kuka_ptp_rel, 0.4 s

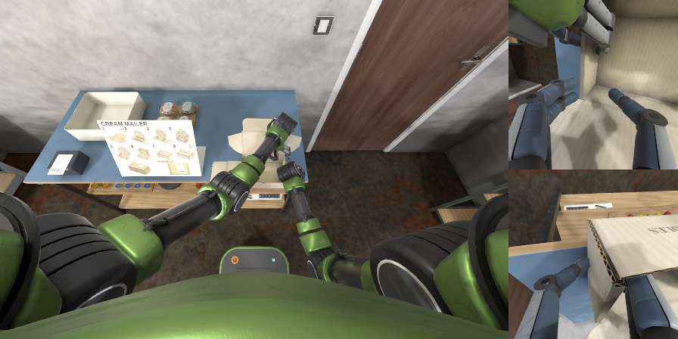R joints -14 -3 94 -33 -79 -70, 516 -159 825, 35 21 -92, -10 98 18, 4, tips 0 -12 144, 12 10 146, -12 9 144. L joints -34 37 54 -17 -102 -60, 580 -126 913, -1 -34 -94, 3 94 -34, 44, tips 0 31 146, 12 -30 147, -12 -30 147. Torso joints 709. Base. Head 0 62. Camera 98 -1 1696, 47 0 -88, 0 -100 0

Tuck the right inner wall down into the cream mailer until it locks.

R: GRIP(0.0)
L: PTP_REL {A1 0.07, A2 0.66, A3 -4.80, A4 0.20, A5 3.97, A6 1.16}
L: GRIP(44.0)
